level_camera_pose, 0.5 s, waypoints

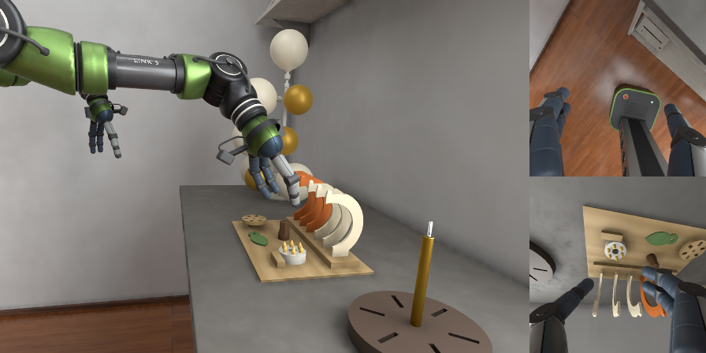R 40 158 647, 37 90 21, -49 0 87, 66, tips 0 -42 145, 12 41 147, -12 41 147. L -470 152 1064, 9 99 6, 73 -2 -68, 126, tips 0 75 145, 12 -74 147, -12 -74 147. Camera 1098, 1 19 98, 100 -5 0
R510540412537590521451500587066t500500500i500500500m500500500 L382538516509599506573498432126t500500500i500500500m500500500

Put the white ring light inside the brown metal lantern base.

R516568414535590526440500580066
